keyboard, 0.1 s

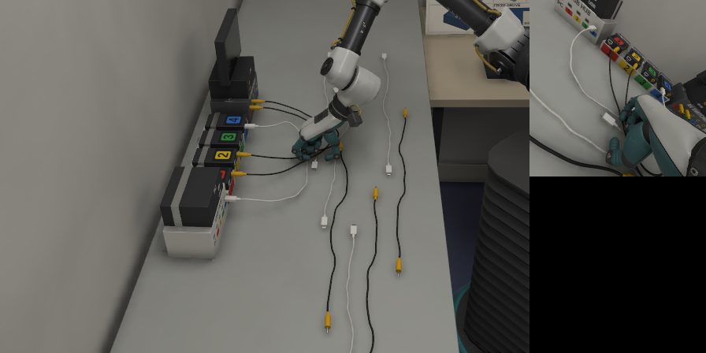R 49 967 1283, 0 100 -2, -100 0 6, 20, tips 17 22 108, 17 70 106, 6 43 73, -10 40 64, -21 39 58. Base. Camera 1815, -5 62 79, 100 8 0

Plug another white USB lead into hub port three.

> z6 thumb 0 1 -1
